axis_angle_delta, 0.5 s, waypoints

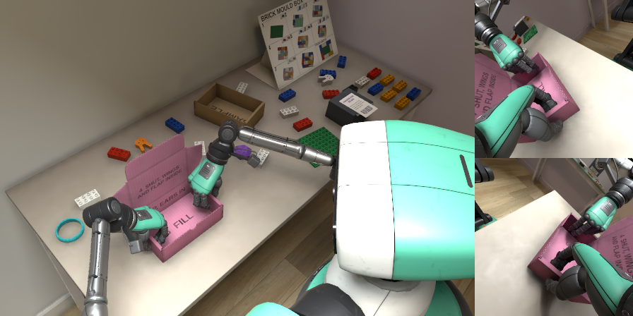R 519 -77 35, 1 -7 -100, -10 99 -7, 9, tips 15 33 124, 23 57 125, 6 56 124, -10 43 55, -22 42 51. L 519 117 30, 0 6 -100, 6 100 6, 9, tips 16 -33 124, 23 -58 124, 6 -57 123, -10 -43 55, -22 -42 51. Base. Camera 8 378 945, 46 -51 -73, -70 -71 5

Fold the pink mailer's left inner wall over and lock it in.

right position: 0.0 0.1 0.0; rotation: 0.56 -0.74 0.37 0.1; gripper: 1.5; thumb: -0.1 -0.2 0.0; index: 0.0 0.3 0.0; middle: 0.0 0.4 0.0; ring: 0.0 -0.1 0.1; little: 0.0 0.0 0.0
left position: 0.0 0.0 0.0; rotation: -0.01 0.92 0.38 0.1; gripper: 1.4; thumb: 0.0 0.2 -0.1; index: 0.0 -0.1 0.0; middle: 0.0 -0.3 0.0; ring: 0.0 0.0 0.0; little: 0.0 0.0 0.0
base: 0.0 0.0 0.0
